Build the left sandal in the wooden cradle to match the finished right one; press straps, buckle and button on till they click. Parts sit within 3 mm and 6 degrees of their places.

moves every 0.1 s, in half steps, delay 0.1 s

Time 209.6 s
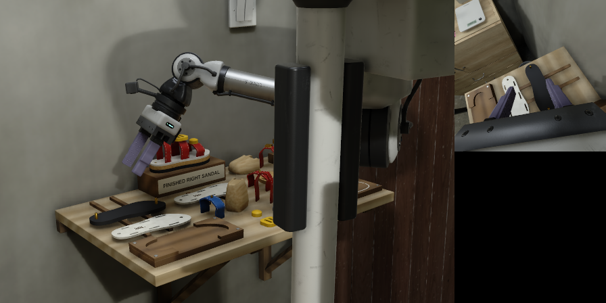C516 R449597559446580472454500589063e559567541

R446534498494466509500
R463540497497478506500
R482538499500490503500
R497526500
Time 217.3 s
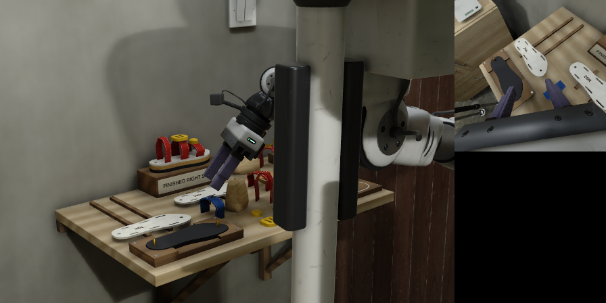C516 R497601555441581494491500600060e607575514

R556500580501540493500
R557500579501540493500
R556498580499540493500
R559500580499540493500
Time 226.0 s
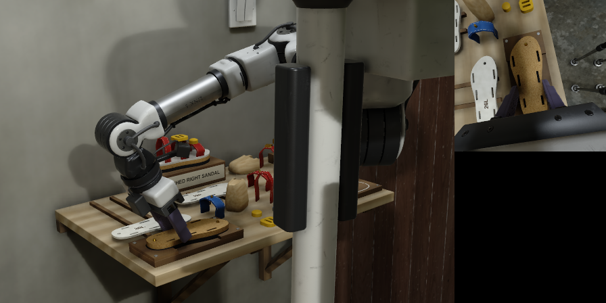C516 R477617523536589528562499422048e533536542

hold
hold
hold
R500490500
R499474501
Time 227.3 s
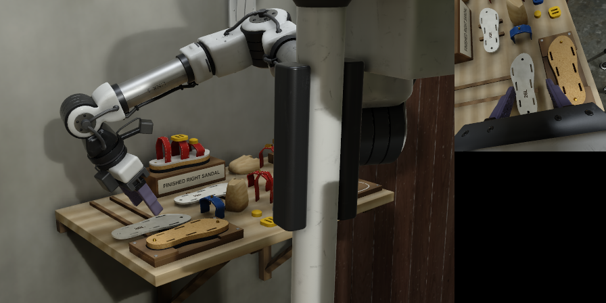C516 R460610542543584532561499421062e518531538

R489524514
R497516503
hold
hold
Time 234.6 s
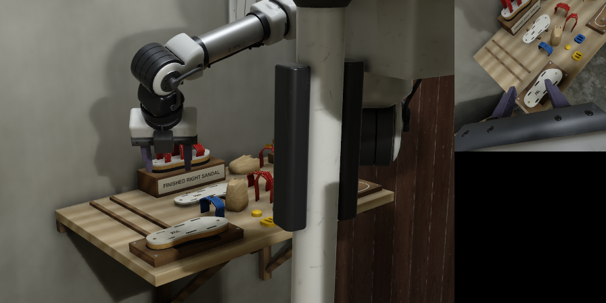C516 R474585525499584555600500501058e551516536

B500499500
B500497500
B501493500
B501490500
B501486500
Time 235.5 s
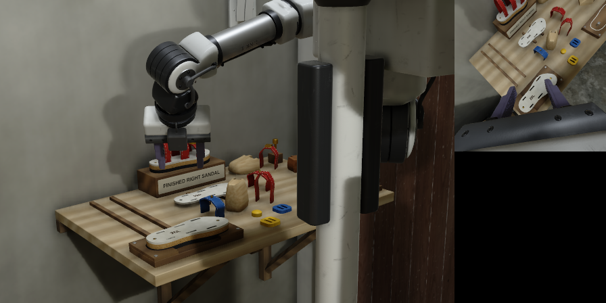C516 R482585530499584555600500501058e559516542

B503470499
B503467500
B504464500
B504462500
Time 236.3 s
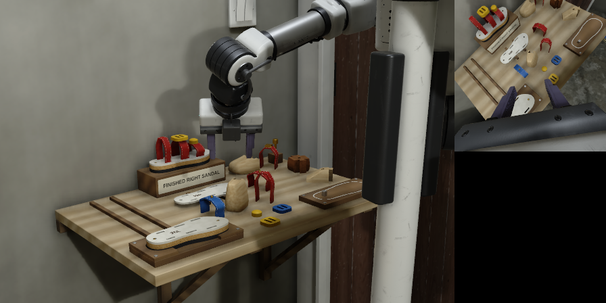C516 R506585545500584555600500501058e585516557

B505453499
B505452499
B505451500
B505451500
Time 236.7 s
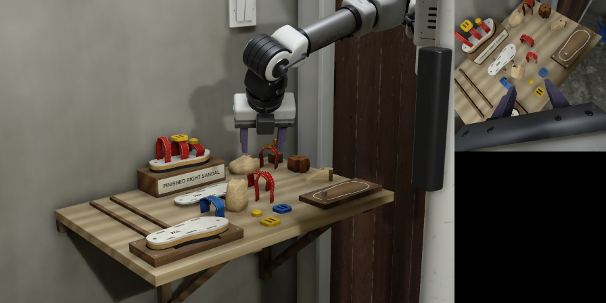C516 R523585555500584555600500501058e601516568

R500500500 B505451500
B505451499
B505451499
B505452500
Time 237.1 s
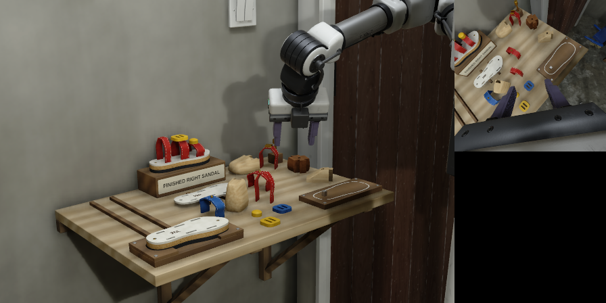C516 R540585566500584555600500501058e618516578

B505453500
B505454500
B505455499
B505456500
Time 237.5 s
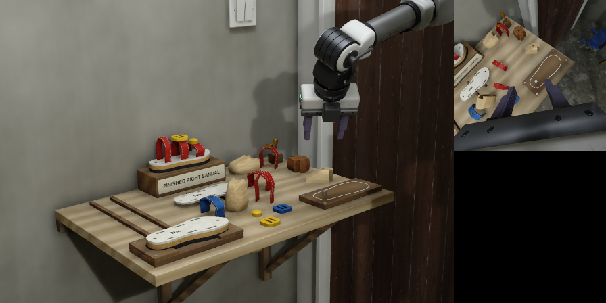C516 R556585576500584555600500501058e634516588

B504458500
B504461500
B504463499
B504466499
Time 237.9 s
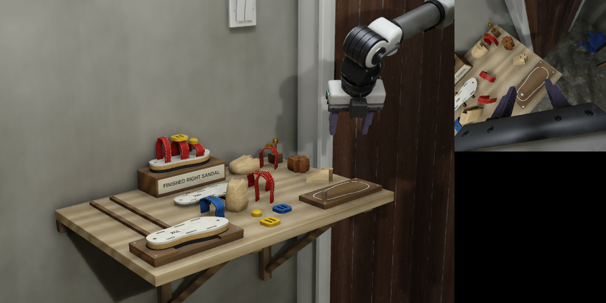C516 R570585585500584555600500500058e648516596

B503468500
B503471500
B503474500
B502478500
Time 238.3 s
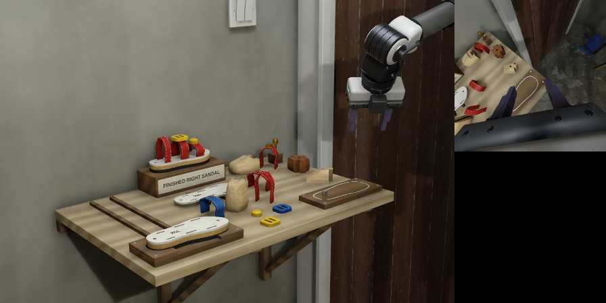C516 R581585591500584555600500500058e658516603

B502481500
B502484500
B502487500
B501491500
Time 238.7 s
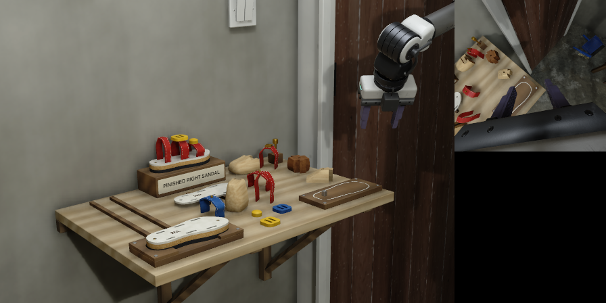C516 R587585595500584555600500500058e664516606

hold
hold
hold
hold
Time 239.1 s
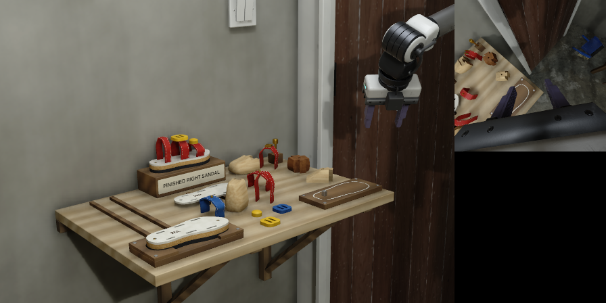C516 R588585596500584555600500500058e665516607

hold
R482504502500494500476
R458512506500486500500
R429520512503476500500e458538517
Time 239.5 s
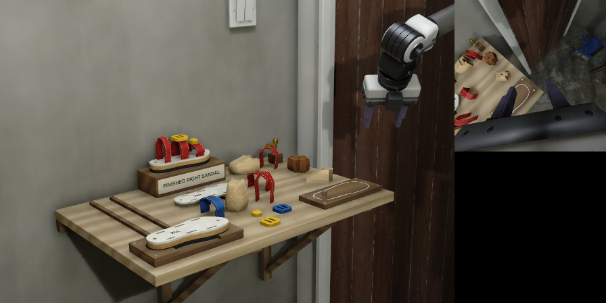C516 R585586597498584555600500504052e662516607

R411524513503468500500e449558523
R397528513503462500500e445554519
R390530515504460501500
R388530513503460503500
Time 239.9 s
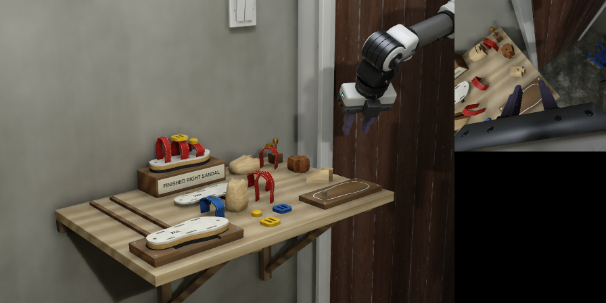C516 R568590599487583555597499525034e652526611

R387530515503460503500
R387530515503460503500
R388530513503460503500
R388530513503460503500
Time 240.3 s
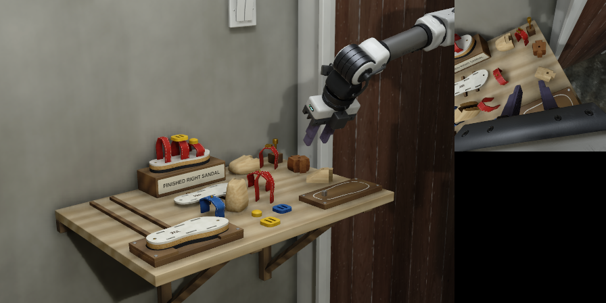C516 R546597602472581551587499549034e641532611

R391530513503460503500
R398536512503462503500
R410540509501468504500
R441544506501478504500
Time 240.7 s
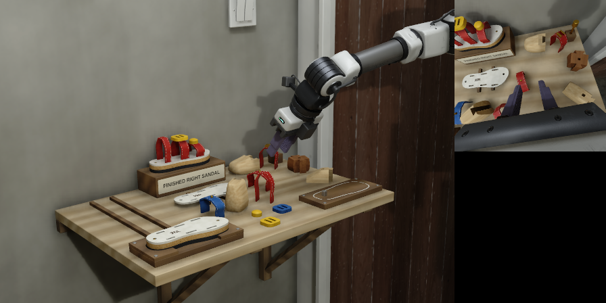C516 R525603605459580543571499570034e631539610

R472540503
R493524501
R499510499
hold
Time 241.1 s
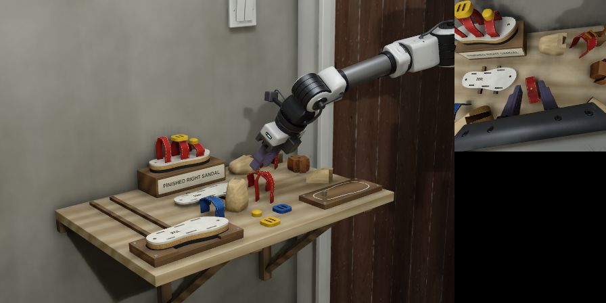C516 R519610606455580540566500575034e629543609

hold
hold
R497514506e496500499
R494528509
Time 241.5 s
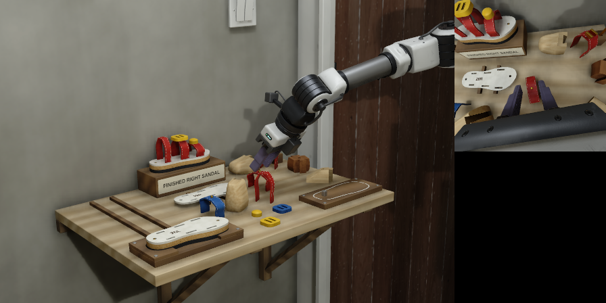C516 R519611606455579540566500575034e629543609

R494536509
R497532503
R501520501
hold
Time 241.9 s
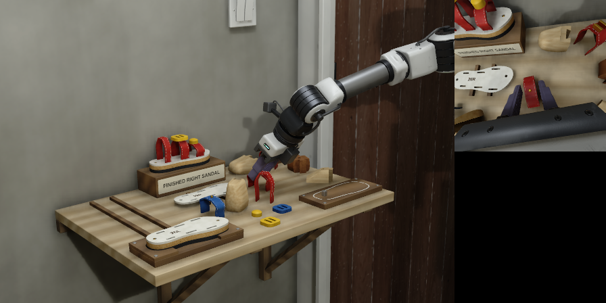C516 R519617607455580540566500575034e628546609

hold
R500500500501500499466
hold
hold
hold
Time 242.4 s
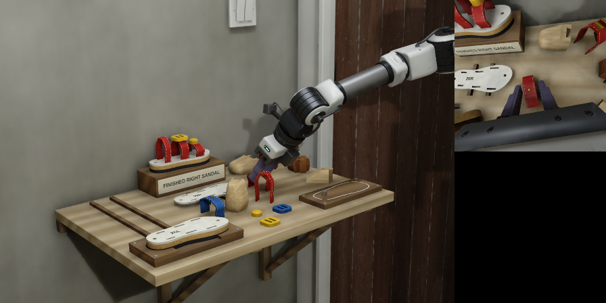C516 R519617607455579541566499575021e628546609

hold
hold
R500496500
R500480500
R499460499
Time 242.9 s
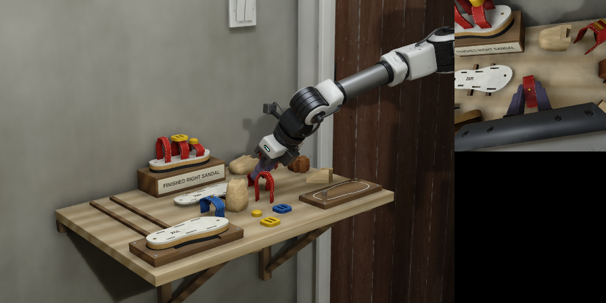C516 R519616607455579541566499575021e628545609

R496434490
R490418476
R480418452500504500500
R468434430500506500500
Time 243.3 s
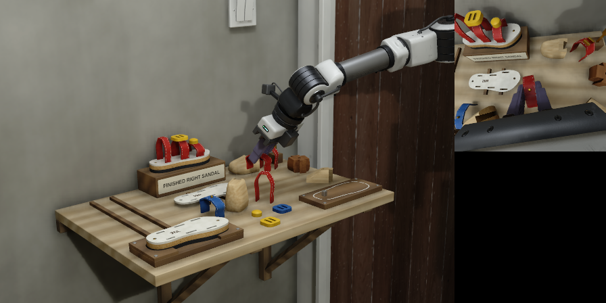C516 R517601602455579541567499574021e626538608

R460460410500506500500
R457480404500508500500e423484461
R457494398500508500500
R457500398500508500500
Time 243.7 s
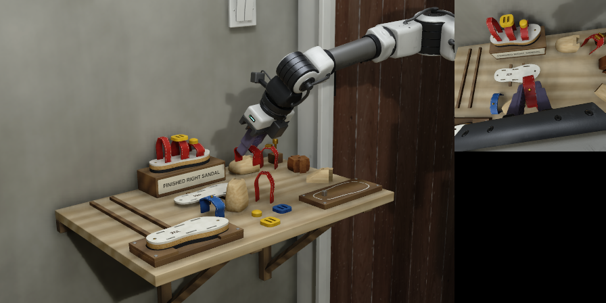C516 R509596584457579544571499571021e612535600

R455502397500508500500
R457500398500508500500
R457500398500508500500
R457500398500508500500
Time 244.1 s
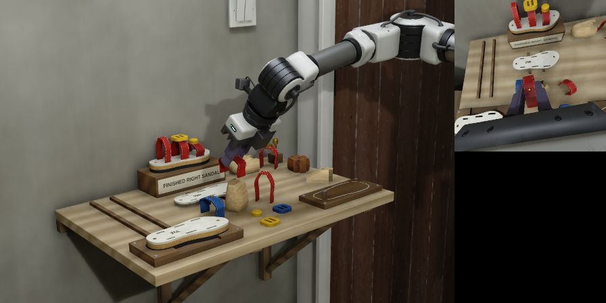C516 R500596563460579546575499567021e596536588

R457500398501508501500
R457500398500506503500
R458508406499506501500
R464516417500506500500
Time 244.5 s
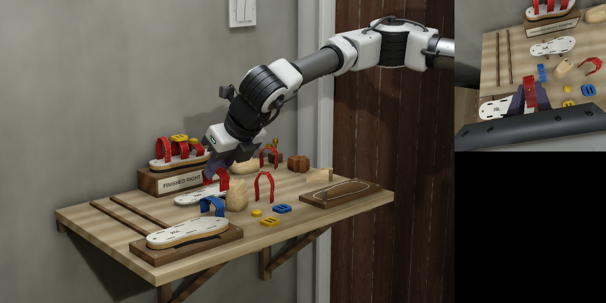C516 R490597541462579548578500562021e582538573

R474532441
R484542462500502500500
R493544484
R497538494
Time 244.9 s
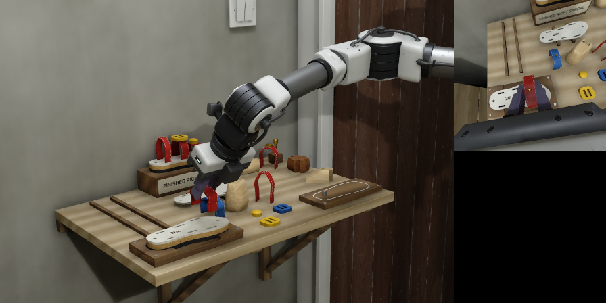C516 R488603534463579549579499561021e577543564

R500524500
R500512500
hold
hold
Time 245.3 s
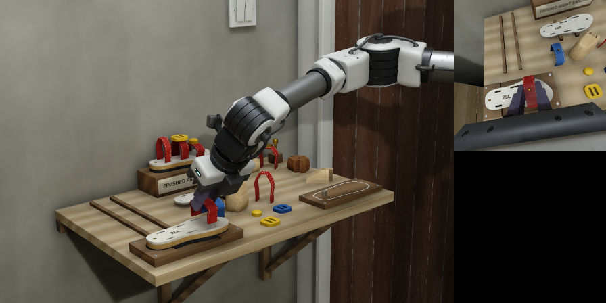C516 R488607534463579549579499561021e576545564

R500500500
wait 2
R499506499
R497512497501502501500
R497514497
R499512499
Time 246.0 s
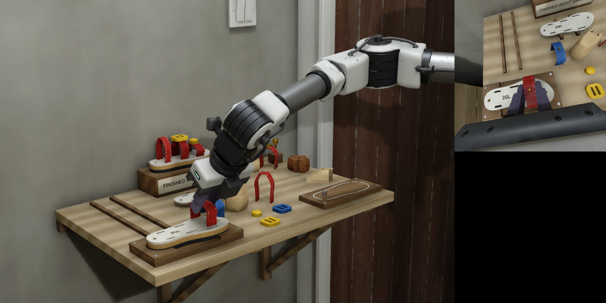C516 R487609534463579549580499560021e576546563

R500510500
R500512500
R500514500
R500514500
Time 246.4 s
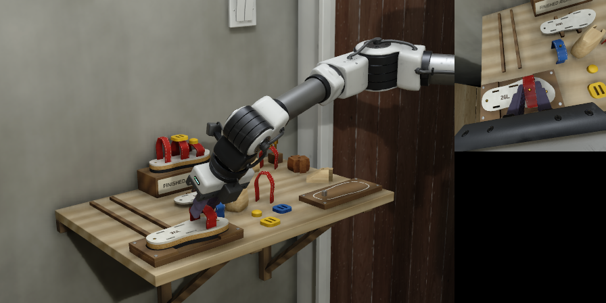C516 R487611534463579549580499560021e576547563

hold
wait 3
R500514503499500499500
R499524504
R497532506497500497500
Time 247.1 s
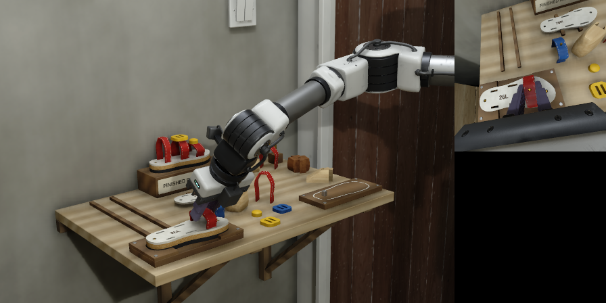C516 R487612534463579549580500560021e576548562

R496538507
R496538507
R496536507
R499524504
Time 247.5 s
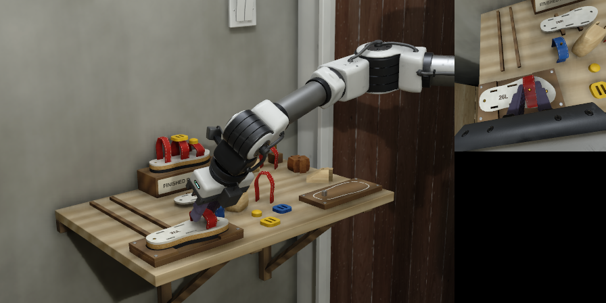C516 R487612534463579549580499560021e575548562

R500512503499500499500
R500504500500500500500
R500498500
R500496500
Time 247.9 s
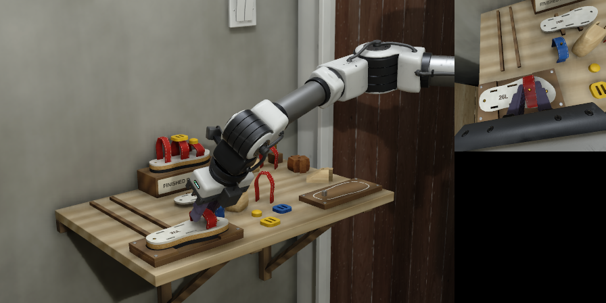C516 R487612534463579549580499561021e576548562

hold
hold
hold
R500498500
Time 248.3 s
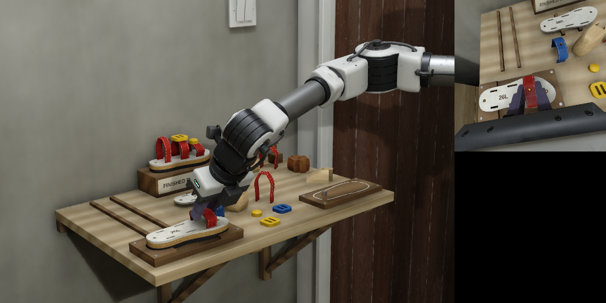C516 R487611534463579549580499560021e576547563

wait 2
R500502500
R501504499500498500510
R501504499500498500508
hold
